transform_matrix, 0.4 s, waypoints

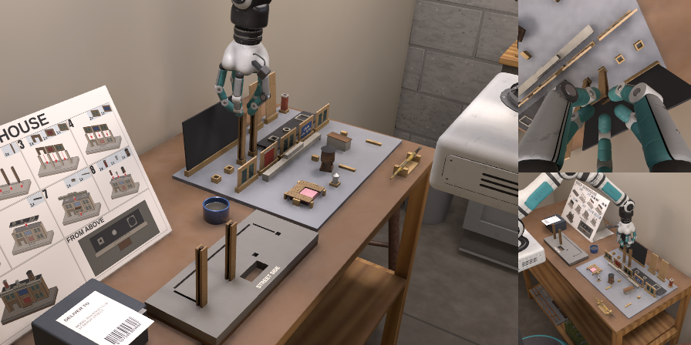R 669 -83 152, 5 0 -100, 100 2 5, 29, tips 0 -23 147, 21 -7 147, 13 18 146, -13 18 146, -22 -7 147. Base. Camera -16 952 690, 45 -74 -49, -84 -54 4
matrix: -0.018 0.998 0.053 0.669 1.000 0.018 0.003 -0.083 0.002 0.053 -0.999 0.152; gripper: 0.029; thumb: 0.000 -0.023 0.147; index: 0.021 -0.007 0.147; middle: 0.013 0.018 0.146; ring: -0.013 0.018 0.146; little: -0.022 -0.007 0.147
base: 0.000 0.000 0.000

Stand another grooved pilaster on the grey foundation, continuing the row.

matrix: -0.018 0.998 0.054 0.669 1.000 0.018 0.002 -0.083 0.001 0.054 -0.999 0.145; gripper: 0.025; thumb: 0.000 -0.019 0.147; index: 0.017 -0.005 0.147; middle: 0.011 0.016 0.146; ring: -0.012 0.016 0.146; little: -0.018 -0.005 0.147
